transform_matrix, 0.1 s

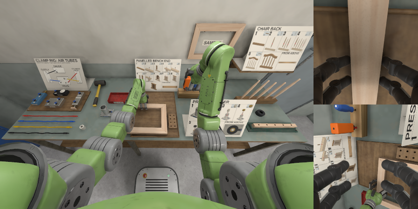R 565 -190 374, 47 6 -88, -88 -1 -47, 49, tips 19 -33 147, 18 33 147, -18 33 147, -18 -33 147. L 639 105 35, 0 -7 -100, 100 0 0, 43, tips 19 30 146, 18 -30 146, -18 -30 147, -18 29 147. Base. Head 0 54. Camera 108 0 789, 58 0 -81, 0 -100 0
right matrix: 0.038 -0.883 0.468 0.565 -0.998 -0.010 0.062 -0.190 -0.050 -0.469 -0.882 0.374; gripper: 0.049; thumb: 0.019 -0.033 0.147; index: 0.018 0.033 0.147; middle: -0.018 0.033 0.147; ring: -0.018 -0.033 0.147
left matrix: 0.005 1.000 0.001 0.639 0.997 -0.005 -0.071 0.105 -0.071 0.002 -0.997 0.035; gripper: 0.043; thumb: 0.019 0.030 0.146; index: 0.018 -0.030 0.146; middle: -0.018 -0.030 0.147; ring: -0.018 0.029 0.147
base: 0.000 0.000 0.000
head: 0.001 0.944

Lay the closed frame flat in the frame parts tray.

right matrix: 0.038 -0.882 0.469 0.564 -0.998 -0.010 0.062 -0.190 -0.050 -0.470 -0.881 0.374; gripper: 0.050
left matrix: 0.005 1.000 0.002 0.637 0.997 -0.004 -0.071 0.104 -0.071 0.002 -0.997 0.057; gripper: 0.066; thumb: 0.019 0.042 0.146; index: 0.018 -0.041 0.146; middle: -0.018 -0.042 0.147; ring: -0.018 0.042 0.147
head: 0.002 0.943
